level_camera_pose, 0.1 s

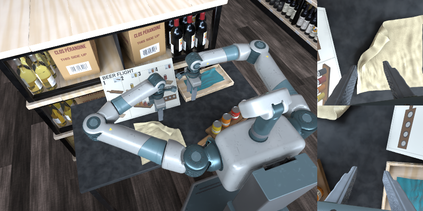R 122 1050 867, 0 100 1, -30 -1 95, 58. L -67 1054 737, -2 100 0, 29 0 -96, 58. Base. Camera 1205, -5 80 60, 100 7 0
R531763467500600501470499595058 L483764434498600500529500404058 B500500500

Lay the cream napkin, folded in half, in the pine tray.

R522762452500600501472499596058 L471764423499600500528500404058
